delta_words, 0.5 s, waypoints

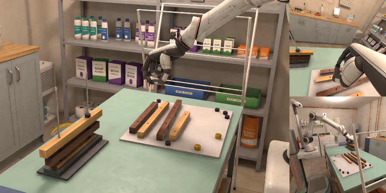R 40 453 1386, -26 94 -22, -65 -1 76, 6, tips 25 47 154, 25 84 157, 9 64 89, -15 60 80, -31 60 72. Base. Camera 664, 1 34 94, 100 -2 0

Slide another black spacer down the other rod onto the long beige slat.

R left 126 up 80 near 125 ccw 12 close 6t500506497i501493497m500500500r500500500l501500500 B500500500
